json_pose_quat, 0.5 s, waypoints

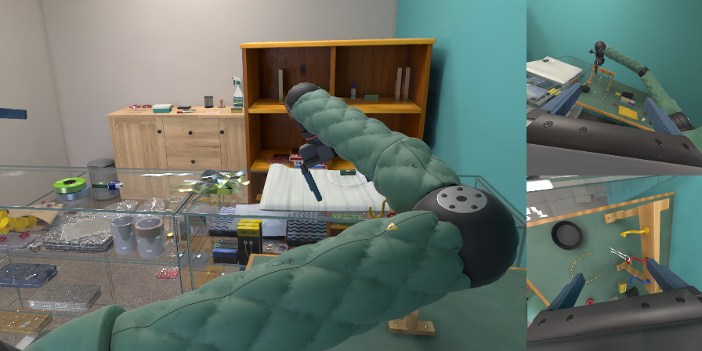R 731 -587 260, -5 -42 -90, 5 -91 42, 110. L 527 87 453, 14 -99 -7, -98 -15 13, 110. Camera -156 -591 591, 92 20 -33, 20 -98 -3
{"right": {"position": [0.731, -0.587, 0.260], "rotation": [0.217, 0.976, 0.021, -0.029], "gripper": 0.110}, "left": {"position": [0.527, 0.087, 0.453], "rotation": [0.479, 0.584, -0.441, 0.485], "gripper": 0.110}}

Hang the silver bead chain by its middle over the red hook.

{"right": {"position": [0.732, -0.562, 0.278], "rotation": [0.217, 0.975, 0.020, -0.029]}}
